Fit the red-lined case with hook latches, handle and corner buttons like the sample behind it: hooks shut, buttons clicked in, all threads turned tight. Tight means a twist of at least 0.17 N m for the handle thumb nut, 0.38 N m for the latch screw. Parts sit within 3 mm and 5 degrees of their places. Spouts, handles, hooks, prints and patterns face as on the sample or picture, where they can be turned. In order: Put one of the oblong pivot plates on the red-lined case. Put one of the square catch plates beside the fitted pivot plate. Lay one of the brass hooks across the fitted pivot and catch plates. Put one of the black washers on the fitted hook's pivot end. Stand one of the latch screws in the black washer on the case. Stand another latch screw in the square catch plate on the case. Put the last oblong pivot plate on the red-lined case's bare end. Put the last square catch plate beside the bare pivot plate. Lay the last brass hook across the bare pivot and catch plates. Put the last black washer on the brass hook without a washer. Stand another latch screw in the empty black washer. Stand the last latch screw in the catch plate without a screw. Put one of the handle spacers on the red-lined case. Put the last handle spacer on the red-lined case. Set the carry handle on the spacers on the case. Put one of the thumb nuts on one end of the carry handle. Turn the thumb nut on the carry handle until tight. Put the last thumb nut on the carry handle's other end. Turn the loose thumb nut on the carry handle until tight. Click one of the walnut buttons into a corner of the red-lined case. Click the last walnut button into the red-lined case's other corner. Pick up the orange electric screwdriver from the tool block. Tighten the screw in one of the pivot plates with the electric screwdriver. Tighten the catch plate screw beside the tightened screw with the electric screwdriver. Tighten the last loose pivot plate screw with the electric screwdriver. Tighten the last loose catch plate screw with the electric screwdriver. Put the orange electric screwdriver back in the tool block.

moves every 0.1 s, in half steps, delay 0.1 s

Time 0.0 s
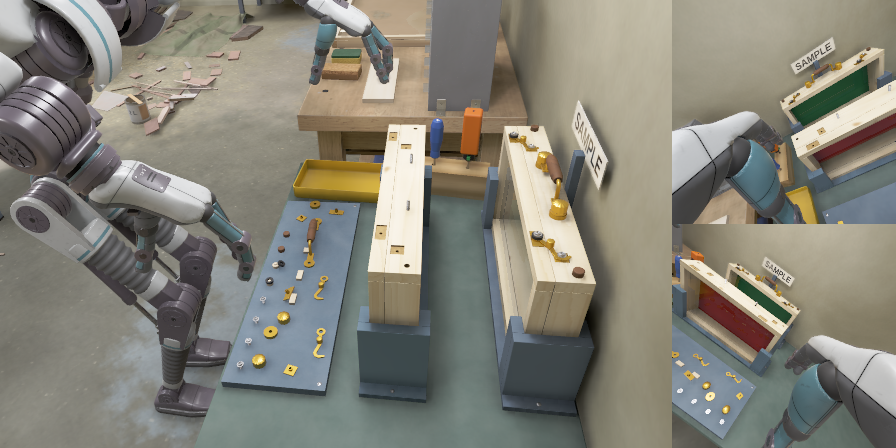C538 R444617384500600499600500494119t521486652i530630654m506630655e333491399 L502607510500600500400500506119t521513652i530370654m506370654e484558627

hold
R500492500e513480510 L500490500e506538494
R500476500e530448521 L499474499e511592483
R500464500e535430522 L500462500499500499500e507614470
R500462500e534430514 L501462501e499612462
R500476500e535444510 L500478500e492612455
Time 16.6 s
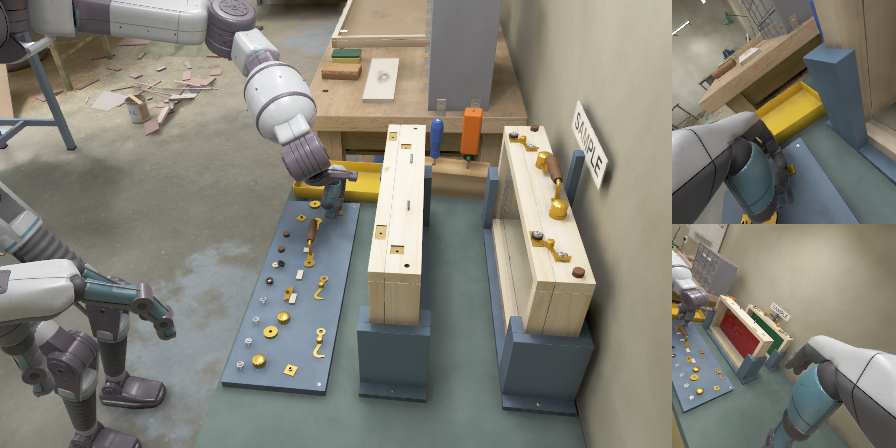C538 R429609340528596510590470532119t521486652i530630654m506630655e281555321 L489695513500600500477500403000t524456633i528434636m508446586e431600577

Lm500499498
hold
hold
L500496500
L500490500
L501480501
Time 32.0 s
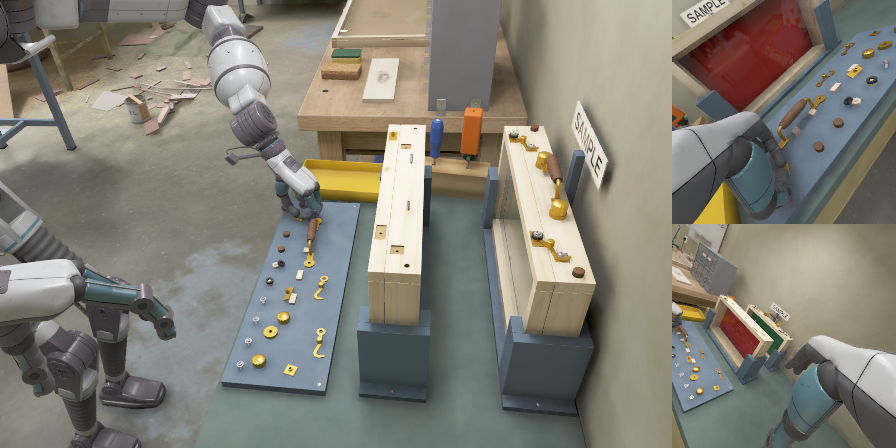C538 R429609340528596510590470532119t521486652i530630654m506630655e281555321 L468695509500600500412500548000t524454634i527431636m509446592e408595620

Lt500499499i500501499
Lt500498497i500502497m500500497
Lm500500496
Lt501496498i501504498
Lm500500496
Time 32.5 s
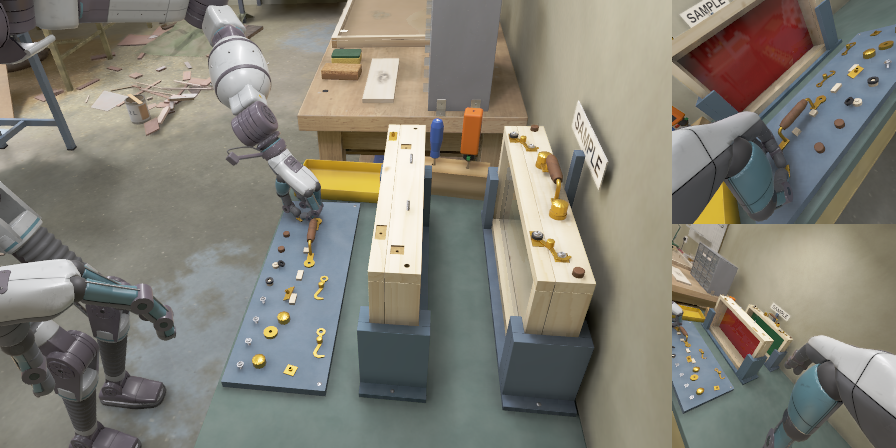C538 R430609340528596510590470532119t521486652i530630654m506630655e281555321 L468695509500600500412500548000t524454633i528432635m509446589e408595620

Lt501497500i500503500m500500496
Lm500500496
Lt501497499m500499497
hold
Lt501496498i501503498
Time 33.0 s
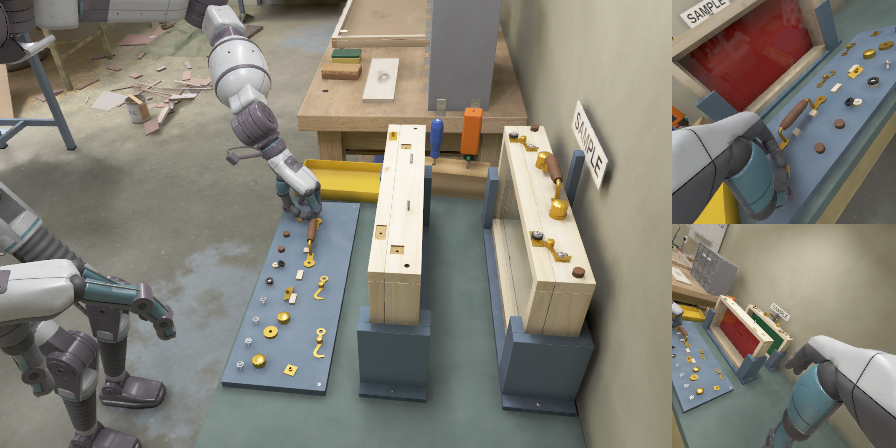C538 R429609340528596510590470532119t521486652i530630654m506630655e281555321 L468695509500600500412500548000t524454633i528432635m509445583e408595620

Lt501495498i501504498m500500498
Lm500500497
Lm500500497
L500496500m500499497
L500490500t501494497i501505497
L500480500
L500470500t501496498i500503498
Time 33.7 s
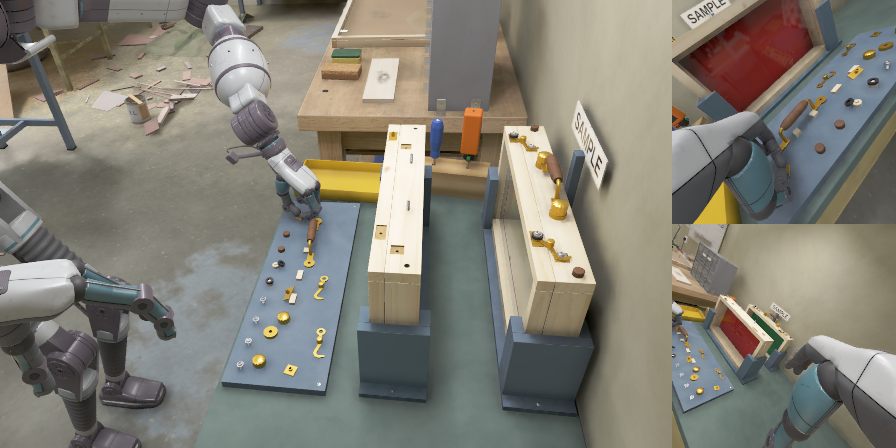C538 R430609340528596510590470532119t521486652i530630654m506630655e281555321 L468694509500600500412500548000t524453634i528432636m509444579e408594621

L500450500t501497499i500502499m500501502
L499428499500496500500m500501503e500464511
L500410497500492500500t501497498m500501503e501456510
L500402494500488500500m500500502e503456509
L500396489501486501500t501496498i501503499e506458503
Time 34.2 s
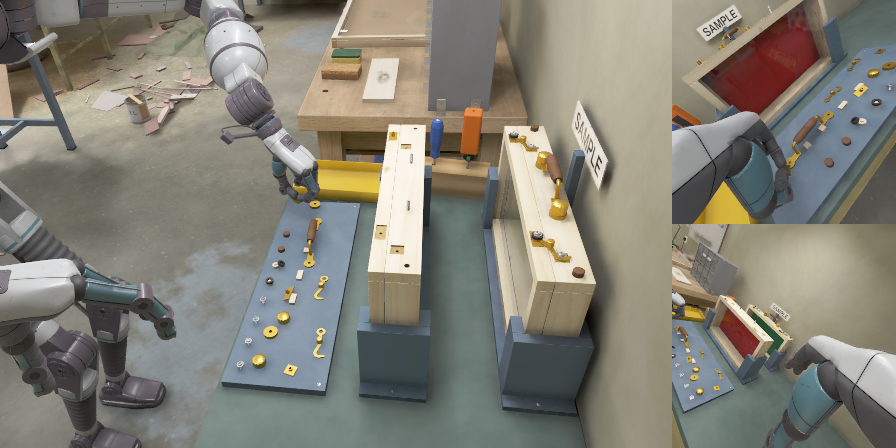C538 R429608340528595510590470532119t521486652i530630654m506630655e281555321 L468676508500600500410500544000t525453634i527432636m509445582e407585624

L496398484501486501500i501504498m500500499e511462494
L497396480500484500500t501495498m500500498e516460487
L497400477501484501500i501505497m500499497e520462483
L500396475500486500500t501494497i501506497e520458480
L499400476501486501500e523458478
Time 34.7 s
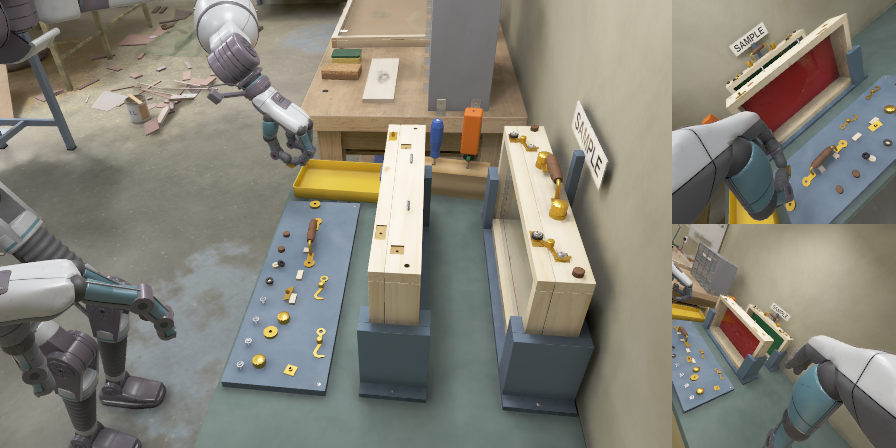C538 R429608340528595510590470532119t521486652i530630654m506630655e281555321 L468648504500600500405500531000t525453634i528432636m509444580e411574622

L509400475501484501500t500495497i500505497m500500499e527456471
L524406471500482500500t500494497e533458459
L551424467501480499500t501494497e540464447
L572448465501480501500e543476441
L591472470501482501500t501495498i501504498e542486437
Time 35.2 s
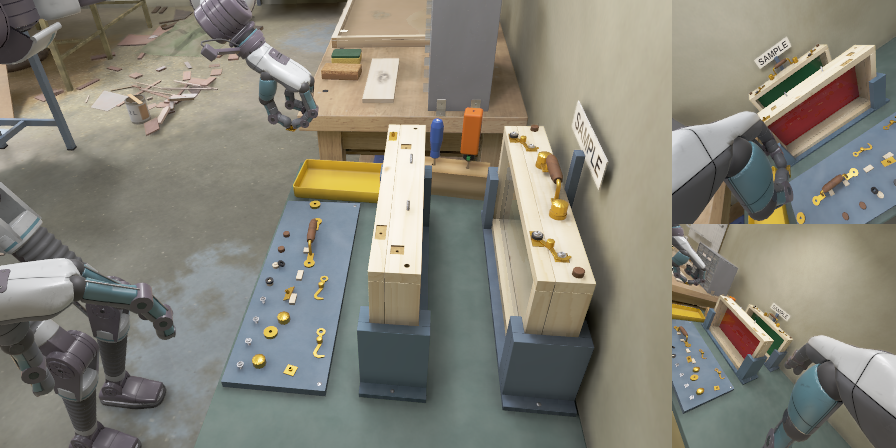C538 R429608340528596510590470532119t521486652i530630654m506630655e281555321 L475625496500600500401500515000t524453634i527432636m509444579e420564610

L599494473501482499500t501496498e539496440
L601504474500484497500i501503498m500500501e536502440
L599508475500486497500e535506435
L601508477500486497500t500495498i500504498e532506435
L602512475500484497500t500495497e530506434
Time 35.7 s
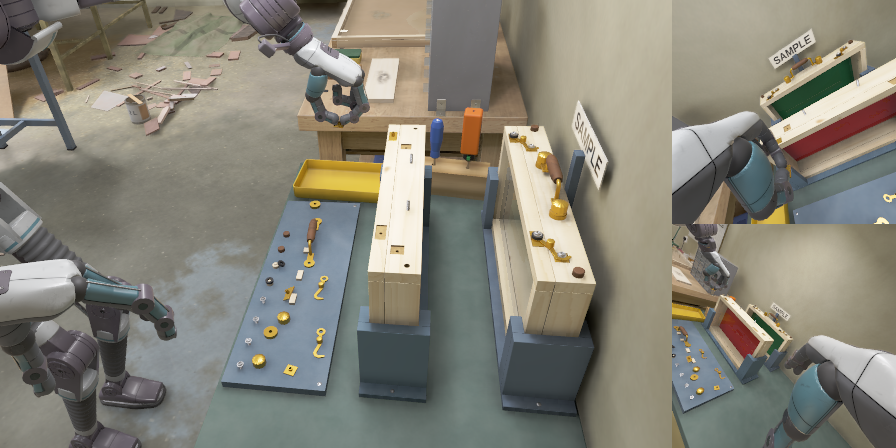C538 R430608340528596510590470532119t521486652i530630654m506630655e281555321 L501623489499600500400499500000t525453634i528432635m509444580e430564593

L602516475500484497500t501494497i501505498m500500499e530510428
L596518475500486497500e528512428
L579524481500488497500e522514437
L558528488500492497500e515516452
L534526495500496497500e507514473
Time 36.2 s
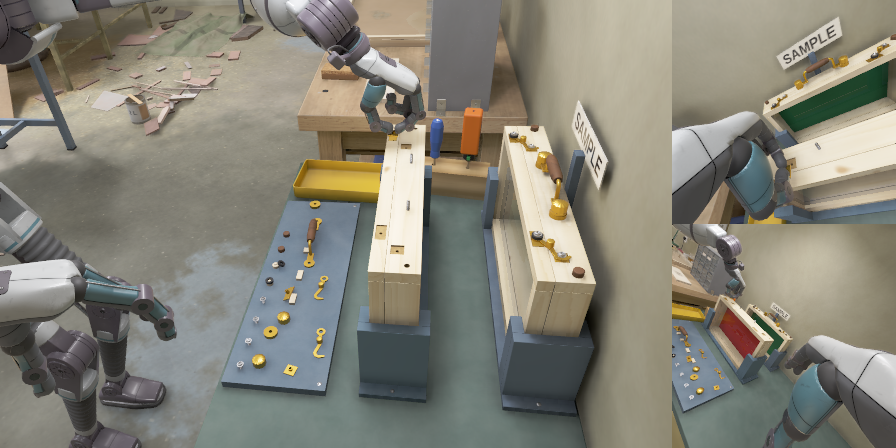C538 R430609340528596510590470532119t521486652i530630654m506630655e281555321 L526629483499600500401499486000t525453634i528432636m509444579e436567576

L514522500
L503518500t501495497
L500510500t500497498i500503498
Lm500501502
L500502500m500501503
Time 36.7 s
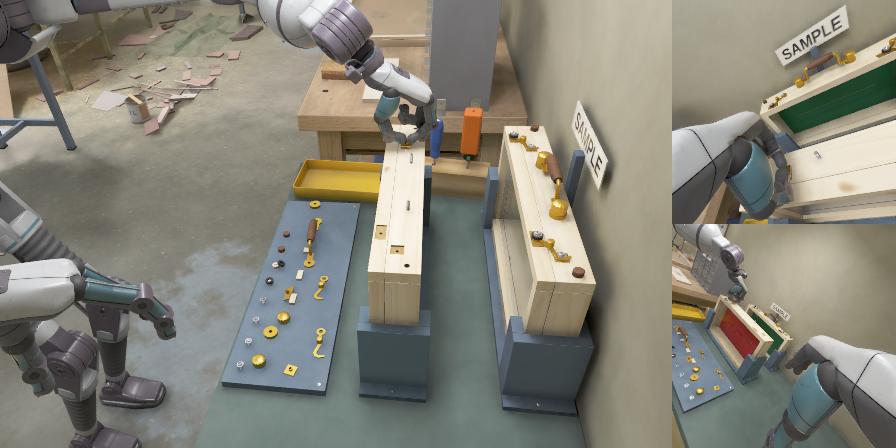C538 R429609340528596510590470532119t521486652i530630654m506630655e281555321 L528632483500600500401500486000t525453634i527432636m509444579e437569574

Lm500501504
hold
hold
L500502503497500494500
L500504506494502491500
